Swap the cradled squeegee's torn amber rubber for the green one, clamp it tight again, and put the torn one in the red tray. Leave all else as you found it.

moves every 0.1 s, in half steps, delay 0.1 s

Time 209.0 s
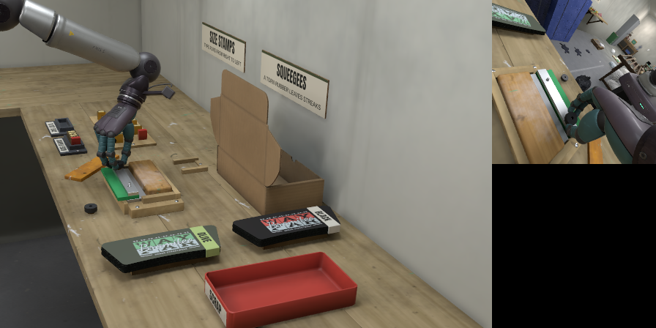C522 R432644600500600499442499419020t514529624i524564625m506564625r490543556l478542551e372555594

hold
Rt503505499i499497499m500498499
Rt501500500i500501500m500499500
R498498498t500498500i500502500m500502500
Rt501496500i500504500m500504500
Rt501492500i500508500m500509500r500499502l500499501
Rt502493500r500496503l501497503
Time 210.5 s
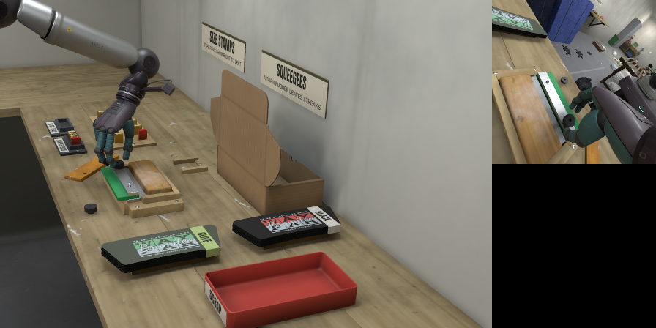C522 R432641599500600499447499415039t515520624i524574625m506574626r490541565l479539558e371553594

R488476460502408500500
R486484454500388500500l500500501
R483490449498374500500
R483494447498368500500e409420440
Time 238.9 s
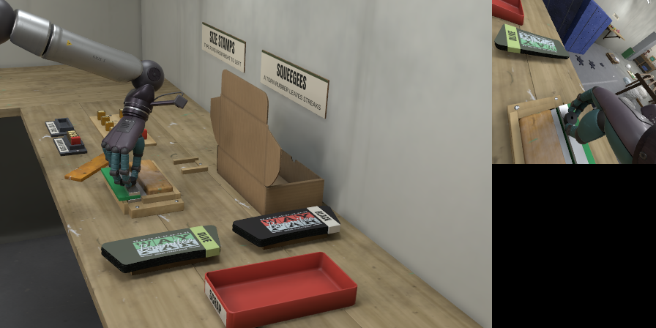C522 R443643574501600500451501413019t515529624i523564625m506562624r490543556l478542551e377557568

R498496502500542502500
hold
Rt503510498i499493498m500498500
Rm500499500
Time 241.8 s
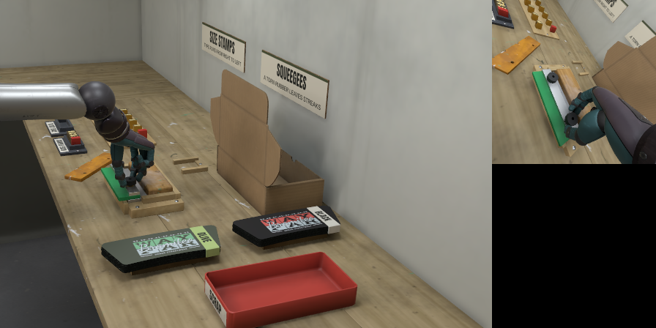C522 R443643574500600499550501587029t515525624i523569626m506569625r490540566l479540559e356583507

R497500503502350500500e614558604
R497500503500348500500
R497498503500354502500
R497496503500392502500
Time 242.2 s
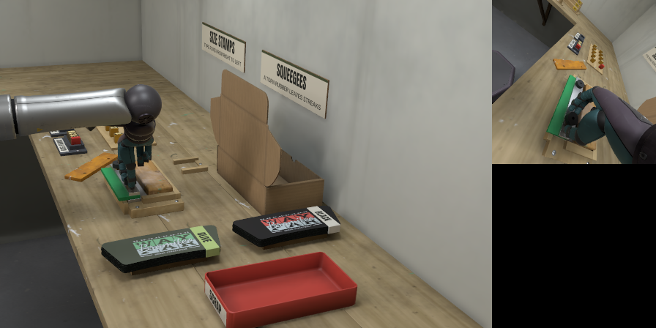C522 R443644574501600500459500591029t515525624i523569626m506569625r490540566l479540559e372595520

R497494503498438502500
hold
hold
R498498502
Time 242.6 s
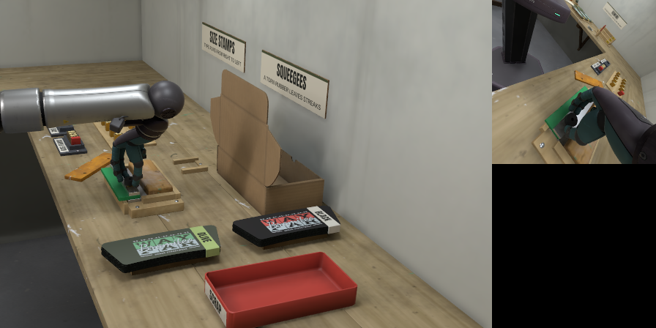C522 R443643574500600501428500570029t515525624i523569626m506569625r490540566l479540559e381595533

hold
hold
hold
R500498500500502500500i500494500m500496500
R502498498500508500500
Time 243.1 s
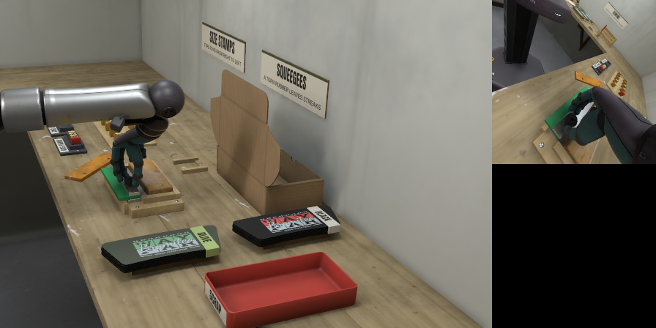C522 R443643574500600500428500570029t515525624i523569626m506569625r490540566l479540559e381594534

R502498498500524500500i500494500m500496500e492510482
R500498500500544500500i500494500m500496500
R498500500500580500500i500499499m500496500
R498500500500610500500m500496500
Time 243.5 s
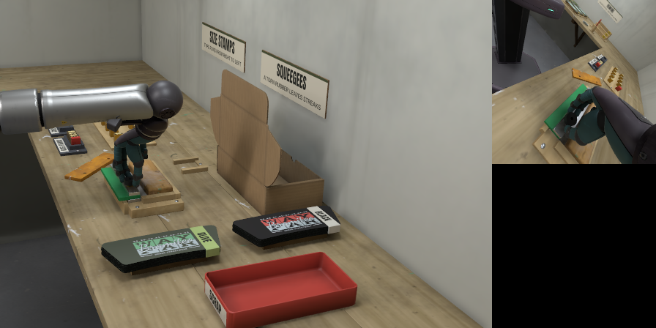C522 R444643575500600500436500577024t515525624i524564626m506564625r490540566l479540559e380595531

R498498498502632498500i500498499m500501500e408484383
R498498500502640498500t501506499i499494499m500498499r500500499
R498496500502644498500t501512498i499491499m500495498r500500497l500500498e395444410
R498498500502644498500t502514497i498490498m500492497
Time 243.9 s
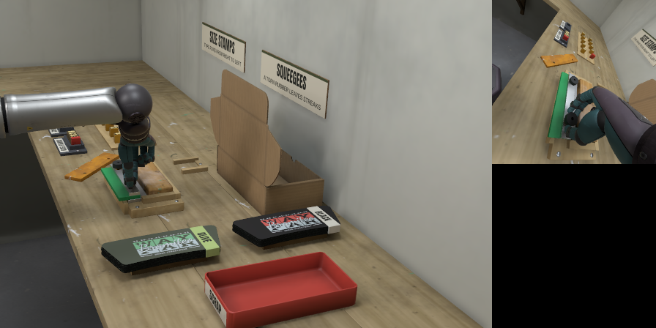C522 R444643574500600498498502600022t515526624i524562625m506564626r490540566l479540559e367592514

R498498500503634497500r500500497l500500497
R496498499503622497500t502514496i498491497m499492497r500500497e443352518
R496498501503610497500r500500497l501500498
R496500501500602498500r500500497l501501498
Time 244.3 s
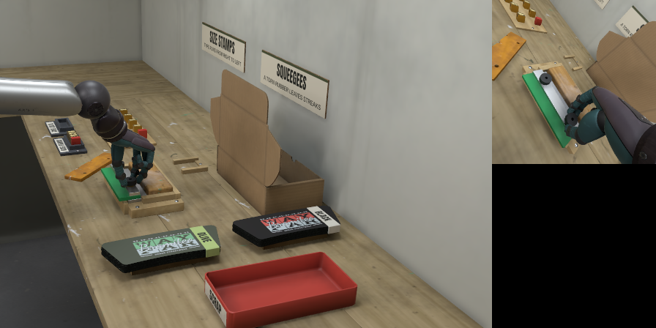C522 R444643574499600499569502572020t514527624i524561626m506563625r491540562l479540556e353574508

R496500501500596498500r500500497l500501498e493332640
R496498499500596498500
R494498499500596498500r499501498l500500498e507386668
R496496499500598498500
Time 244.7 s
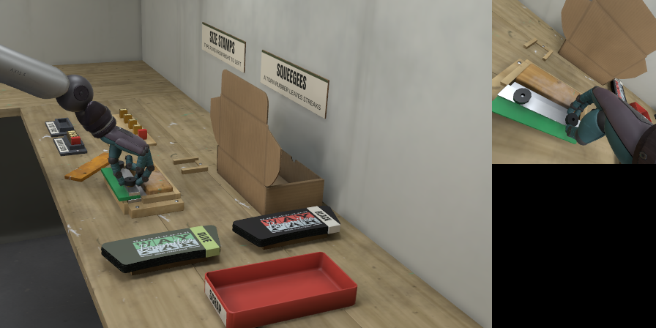C522 R444644575499600500597501524019t513528624i524560626m506563625r491540559l479541554e351547527

R496496499498604498500r500501498l500501498e520454628
R498496498498618498500
R498498500498632498500
R498496500496642499500t504514496r499502499e564528586
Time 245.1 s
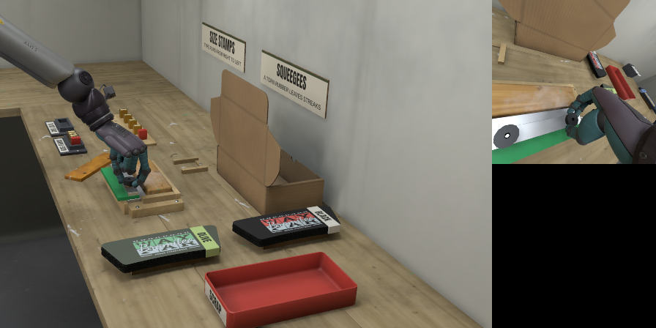C522 R444644574499600501594501466019t513528624i524560626m506563625r490541557l478541552e354537550

R498498502496644499500
R498498502498646502500
R497498503498646502500e580576561
R497498503498644502500
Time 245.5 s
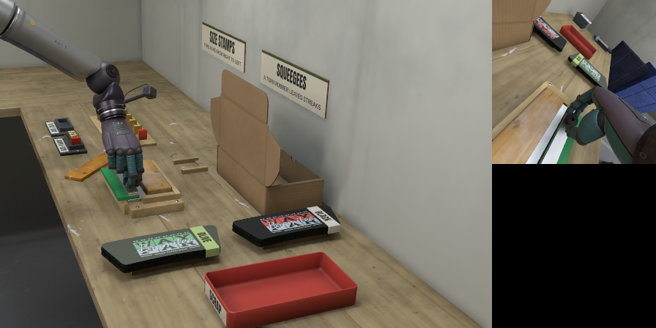C522 R444644574501600501540501408019t513527624i524560626m506563625r490543556l478542551e365543563

R495498503500644502500
R495498503500644502500e571600529
R497498503500628502500
R497498503500584502500
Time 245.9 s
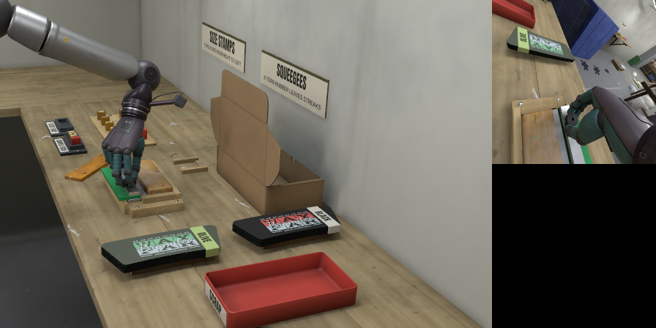C522 R444644574501600500459501409019t514527624i524560626m506563625r490543556l478542551e377557570

R497498503500542502500
hold
hold
hold
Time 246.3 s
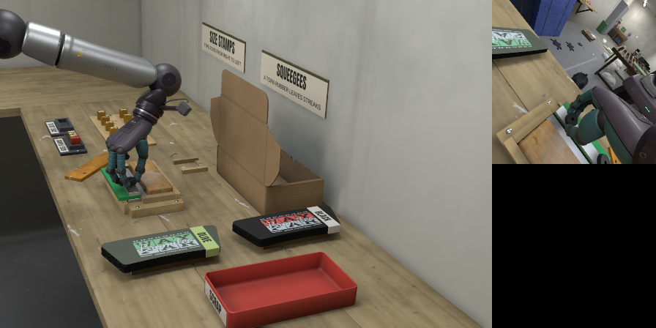C522 R444644574500600499429499429019t515528624i524561626m506563625r490543556l478542551e381564571

Rt502512498m500494498
R499498504502488500500t501505499i499496499m500497499
R500498502502448498500t500499500i500501500m500501500
R500498502500404498500t500497500i500503500m500503500
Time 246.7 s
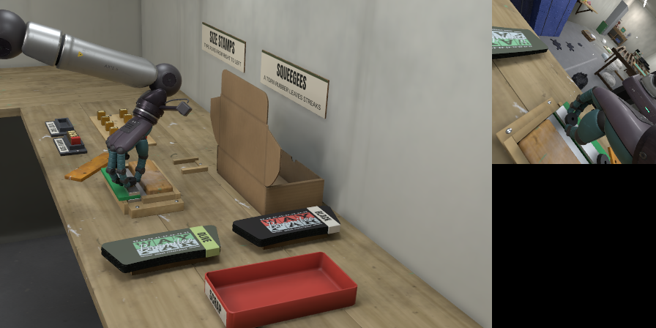C522 R444644574500600500431500427020t515527624i524562626m506564626r490543556l478542551e381564571

R498498502500372500500t500495500i500504500m500504500
R498496502500356500500e431406478
R496496499500352500500t500500499
R496496501498350500500t500502500i500504500m500502500r500499502l500499501e421418449
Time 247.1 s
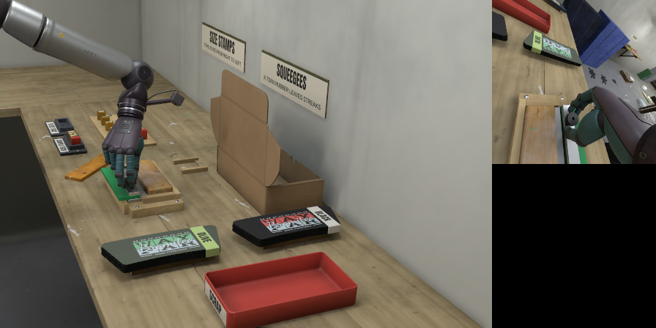C522 R444644574500600501495501400029t515523624i524566626m506568626r490543556l478542551e373552570

R496498501498350500500i500503499r500499504
R495498503500350500500l501498505
R496498501500350500500r500499506e429460422
R496498501500354500500l500499503
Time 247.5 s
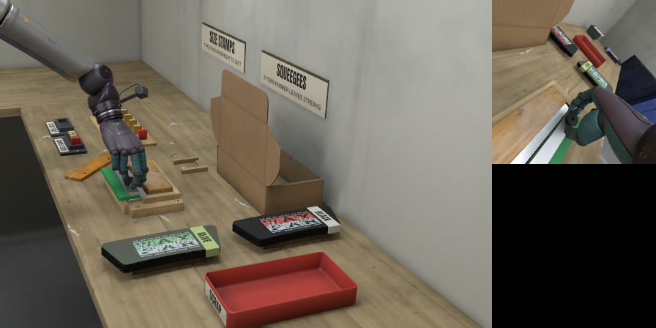C522 R444644574499600500572501431029t515525624i524569625m506569626r490541560l478540555e360539561

R496498499500368498500m501500499r500499505l500500502
R496498499500386498500r500500502l500500502e469530374
R498498498502398498500r500500502
R501496496502406498500l501500502e487602325
